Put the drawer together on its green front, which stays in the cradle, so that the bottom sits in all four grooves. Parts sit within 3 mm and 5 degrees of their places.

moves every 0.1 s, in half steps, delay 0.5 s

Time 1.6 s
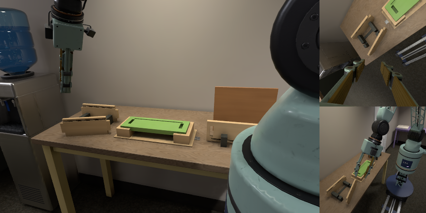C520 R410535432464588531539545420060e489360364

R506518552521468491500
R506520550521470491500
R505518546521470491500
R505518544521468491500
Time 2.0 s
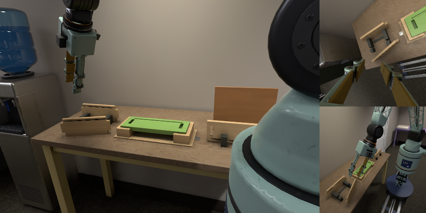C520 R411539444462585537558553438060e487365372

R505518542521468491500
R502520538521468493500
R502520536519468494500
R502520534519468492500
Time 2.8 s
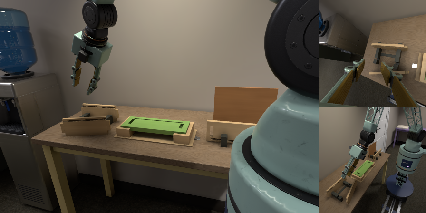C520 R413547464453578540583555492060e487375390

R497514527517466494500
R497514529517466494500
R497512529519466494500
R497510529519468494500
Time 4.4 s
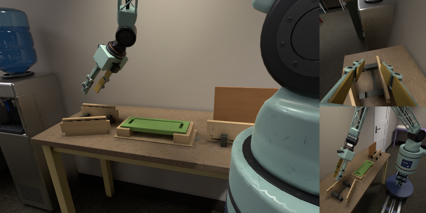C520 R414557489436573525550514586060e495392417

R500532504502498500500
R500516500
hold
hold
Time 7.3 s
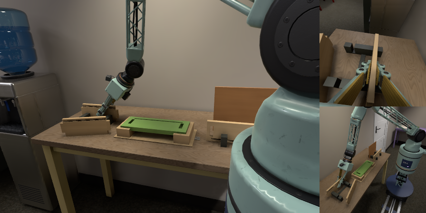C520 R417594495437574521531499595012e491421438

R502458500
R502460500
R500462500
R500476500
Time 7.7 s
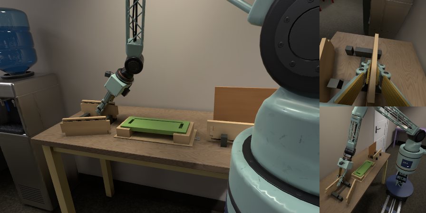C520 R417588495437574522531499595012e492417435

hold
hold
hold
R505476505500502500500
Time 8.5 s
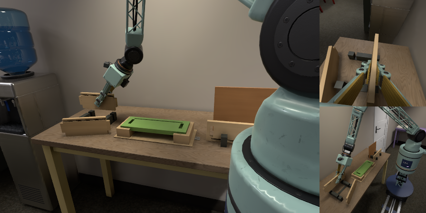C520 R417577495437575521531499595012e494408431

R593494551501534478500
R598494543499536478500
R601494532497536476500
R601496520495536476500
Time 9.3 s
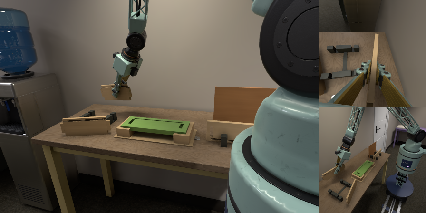C520 R444570510462584538559491580012e501396424

R598490464483534478500
R593486455482532480500
R588486445480532482500
R581482434478532482500
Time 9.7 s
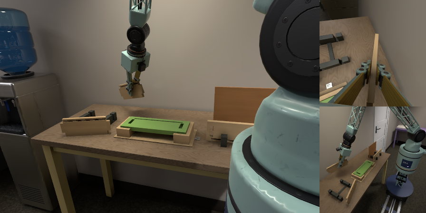C520 R464568511483590540575486565012e504391421

R574482427476532483500
R567480420474530485500
R560478412472530487500
R556478409468528488500
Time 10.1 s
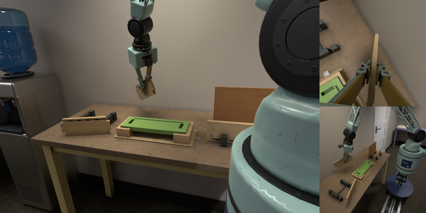C520 R481566504500595532585483551012e507388418

R550478410469528490500
R546478412467528492500
R542478412467528494500
R537478419466528498500
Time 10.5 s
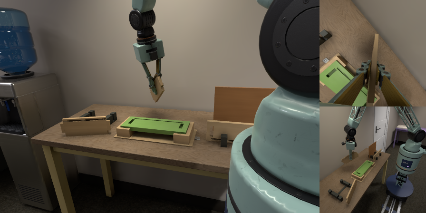C520 R496562489514598516592481534012e510383414

R533478422466526500500
R530478428464526502500
R526480432464526502500
R523480443464526504500
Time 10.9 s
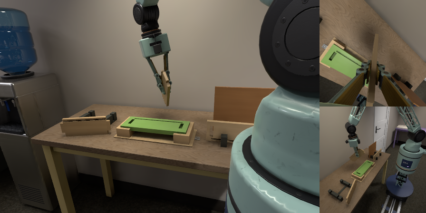C520 R506557471521598494596481520012e514379412

R522480449465526508500
R519478457467526510500
R518478464467526512500
R514476468469524514500
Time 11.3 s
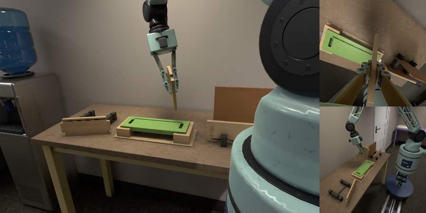C520 R513552456517594470599484506012e520379413

R511476473470524516500
R508482479470524518500
R504498485472522517500
R503528492480518515500
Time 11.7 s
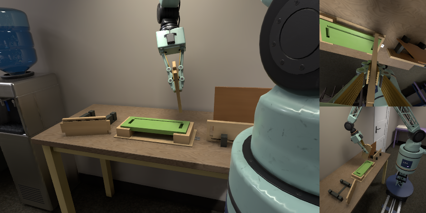C520 R517547445503584446599489489012e530383421

R502556496487512510500
R502562498
R500552500
R500528498
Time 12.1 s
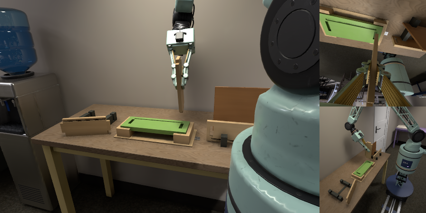C520 R519544441487573433597496476012e538386426

R500510500504500500500
hold
hold
R500510502
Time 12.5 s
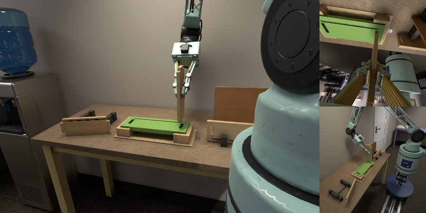C520 R519555440477565428595499470012e544400438

R500518502
R498522502
R500518502
R500518500
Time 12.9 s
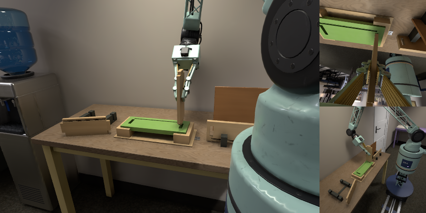C520 R519556440478567429595500469012e544399438

R500518500
R500518500
R500514500
R500508500
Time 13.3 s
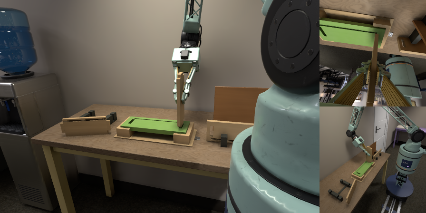C520 R519560440478566429595500470012e543402440

hold
hold
R498504500500500500512
hold
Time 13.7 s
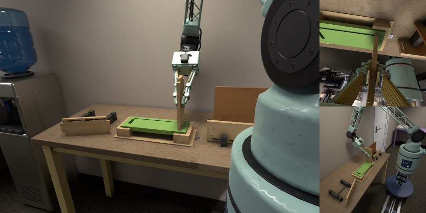C520 R519563440478566429595499470012e543404442

hold
hold
R502486500502500500529
R500462500
R500430500
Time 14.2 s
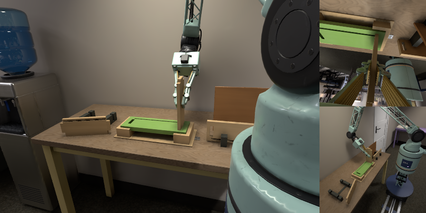C520 R519564440478566429595499470015e543405442

R500406500
R500390500
R500382500
R498382500
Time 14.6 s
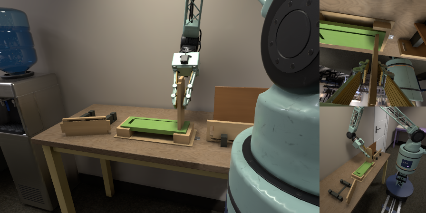C520 R519563440478567429595499470040e543403441

R498382502496498502500
R489384505496494502500
R475386509496488502500
R453400514498478500500
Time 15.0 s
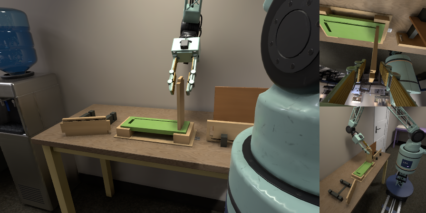C520 R519543440478568430595500469053e544388428

R432422518500468502500
R412452522502462502500
R402480520502460502500
R399502518502460502500
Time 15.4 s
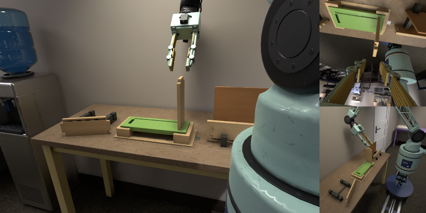C520 R518519441479569430596500472053e543376416

R399516516502460504500
R399524514502460504500
R403528514504460504500
R405534513506462503507
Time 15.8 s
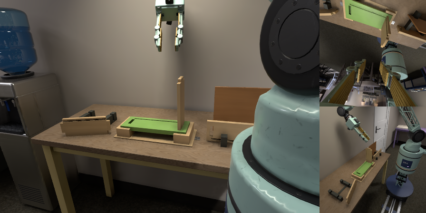C520 R504504445495571430600501494053e528375412

R411538511506462503500
R415544512504462504500
R417548514504460504500
R421552515504460504500
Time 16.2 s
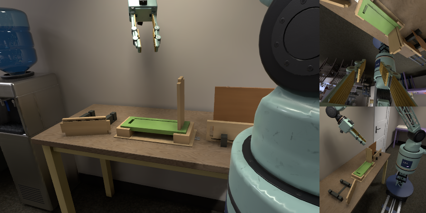C520 R486506448512572432598502519053e513381413

R425556515504460504500
R428562519504460504500
R430564518504460502500
R429564516504458502500
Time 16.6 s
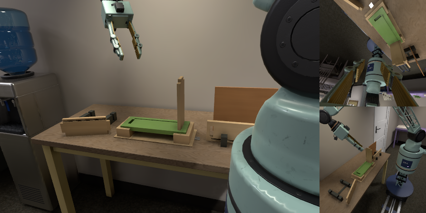C520 R467513450529575440589502546060e494389414

R427564515504458502500
R425562511504458502500
R423562509504458500500
R420560507504458500500
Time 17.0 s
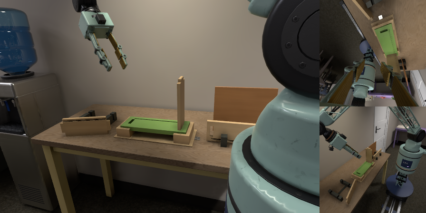C520 R450526454545576453570502572060e472404413

R420560505504458500500
R418560502502458500500
R415562498502458498500
R421566495502460498500
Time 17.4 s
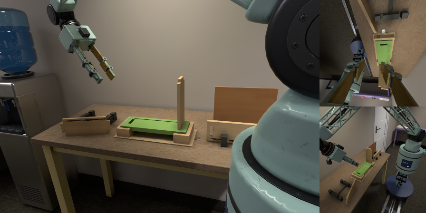C520 R437537457555576467549502587060e460413410

R433574494502466498500
R453574495502476500500
R476568499
R492544501
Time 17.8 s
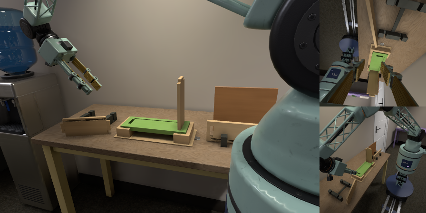C520 R419550458564575487519501598060e441429402

R500522502502498504500
hold
R500500498
hold
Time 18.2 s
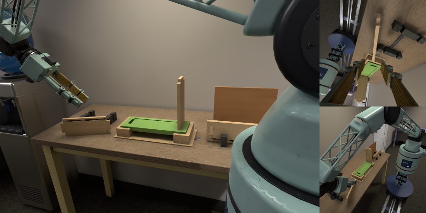C520 R407562456568574499500501600060e432439398

R500512500500500500480
R500534502
R500562500
R500582500
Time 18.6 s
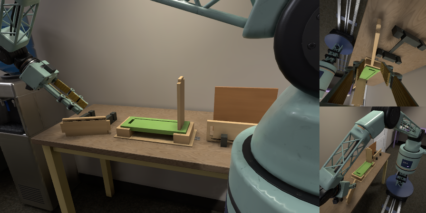C520 R406568456567574502498500600060e430442398

R500588500
R500582500
R500564500
R500548500
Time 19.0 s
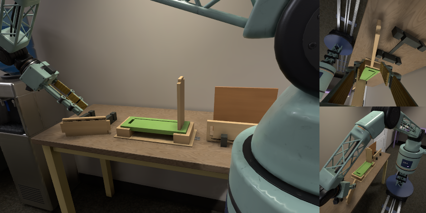C520 R406571456567574502498500600050e430443398

R500532500500500504460
R500516500
hold
hold
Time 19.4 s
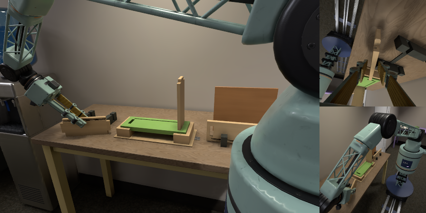C520 R406589456568573501498500600040e426458401

hold
hold
hold
hold
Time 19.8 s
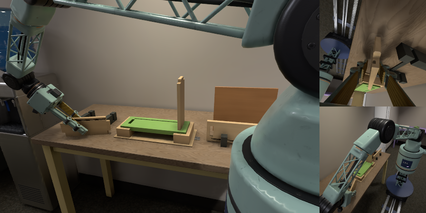C520 R406595456567574501498500600026e426460401

R500482500
R500462500
R498438500
R498432500
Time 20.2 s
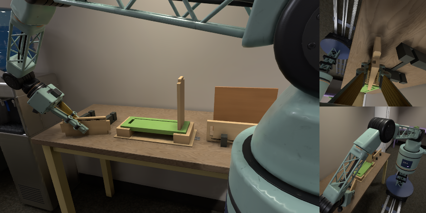C520 R406595456567574501498500600012e426460401

R500438500
R502456500
R500476500
R500492500
hold
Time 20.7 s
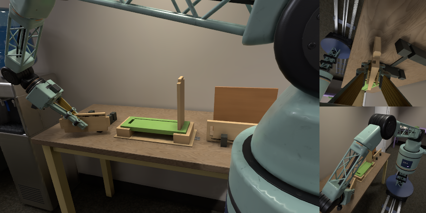C520 R406589456566575502498499600012e427454400

hold
R508492499495494505500
R518484500491490511500
R532474502486486522500
